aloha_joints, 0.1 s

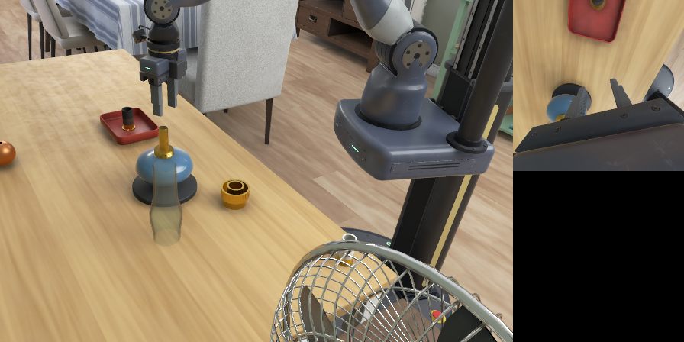R joints 4 50 68 0 62 -146, 601 -37 884, 0 0 -100, -62 -78 0, 45. Torso joints 480. Base. Camera 647 926 1346, -23 -81 -55, -97 22 8
[0.070, 0.870, 1.192, 0.001, 1.080, -2.544, 0.41, 0.480, 0.000, 0.000, 0.000]

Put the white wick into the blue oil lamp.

[-0.010, 0.793, 1.333, 0.001, 1.016, -2.481, 0.41, 0.480, 0.000, 0.000, 0.000]
